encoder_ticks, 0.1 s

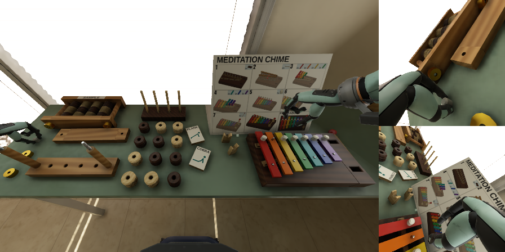R joints 59 105 -32 120 122 -63 21, 491 -302 952, 0 0 -100, 82 57 0, 13, tips 13 21 105, 13 57 106, 5 37 62. L joints 27 71 12 60 110 -83 -18, 526 620 794, 0 0 -100, -97 26 0, 3, tips 12 -28 104, 14 -50 105, 6 -37 57. Torso joints 134. Base. Head 0 34. Camera 225 1 1235, 64 0 -76, 0 -100 0
2714,3238,1683,3413,3433,1337,2285,13,13,21,105,13,57,106,5,37,62,2355,2851,2185,2734,3295,1106,1839,3,12,-28,104,14,-50,105,6,-37,57,134,0,0,2048,2049,2432

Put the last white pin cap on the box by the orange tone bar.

2714,3239,1683,3414,3433,1338,2284,14,13,21,105,13,57,106,5,37,62,2355,2869,2188,2745,3309,1091,1859,0,14,-37,101,15,-40,102,6,-37,55,134,0,0,2048,2049,2432
